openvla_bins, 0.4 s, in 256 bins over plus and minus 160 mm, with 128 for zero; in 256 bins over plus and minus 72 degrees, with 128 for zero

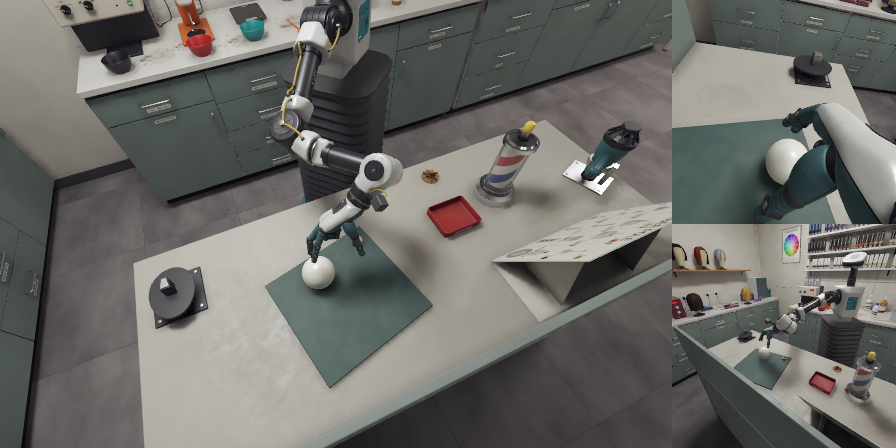R 4 72 765, 7 87 50, -100 9 -2, 96, tips 15 -11 123, 24 104 125, 7 105 125, -10 40 66, -22 39 60. Base. Camera 841, -4 -57 -82

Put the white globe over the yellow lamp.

94 142 159 129 135 138 255 128 128 128 128 128 128 128 128 128 128 128 128 128 128 128 128 128 128
